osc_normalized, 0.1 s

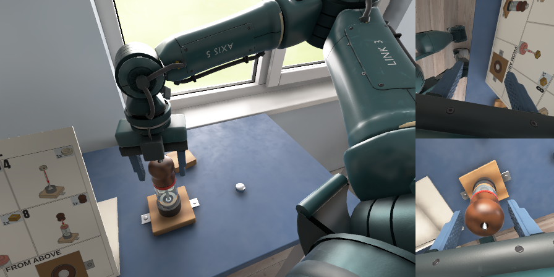R 376 -127 153, 1 -1 -100, -44 -90 0, 70. L 317 150 183, -1 0 -100, 95 -30 -1, 66. Base. Head -35 40. Camera 99 -48 467, 63 -44 -64, -57 -82 0

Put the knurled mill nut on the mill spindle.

[0.000, -0.001, 0.075, 0.000, 0.000, 0.000, -0.27, 0.000, 0.000, 0.000, 0.000, 0.000, 0.000, -0.20, 0.000, 0.000, 0.000, 0.000, 0.000]
